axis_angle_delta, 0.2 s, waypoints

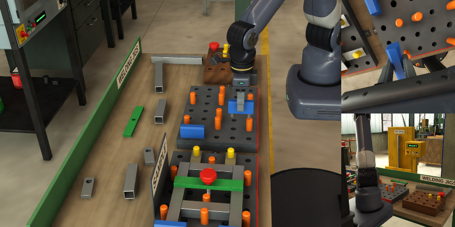R 334 302 146, 0 -1 -100, 0 -100 1, 24. Base. Camera 315 1428 842, 17 -82 -54, -98 -17 -6

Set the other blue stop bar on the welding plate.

position: -0.3 2.1 -3.7; rotation: 0.99 0.10 -0.11 0.3; gripper: 1.4
base: 0.0 0.0 0.0
